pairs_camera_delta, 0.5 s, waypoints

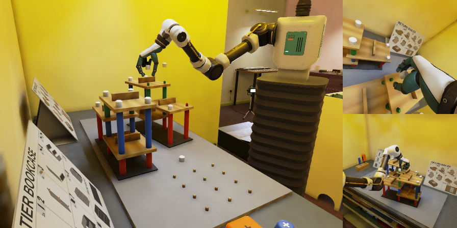R -107 -188 1062, -1 96 30, -100 -2 2, 30, tips 15 24 125, 24 69 126, 7 69 125, -10 40 66, -21 39 59. Base. Camera 450, 1 -96 -30

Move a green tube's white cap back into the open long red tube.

position x=+0 y=-35 z=-11 rotation rx=+0.0 ry=+0.0 rz=-0.1 grip=+1 thumb thumb_x=+0 thumb_y=+0 thumb_z=+0 index index_x=+0 index_y=+0 index_z=+0 middle middle_x=-1 middle_y=+0 middle_z=+1 ring ring_x=+0 ring_y=+0 ring_z=+0 little little_x=+0 little_y=+0 little_z=+0 | base forward=+0 left=+0 turn_left=+0.0
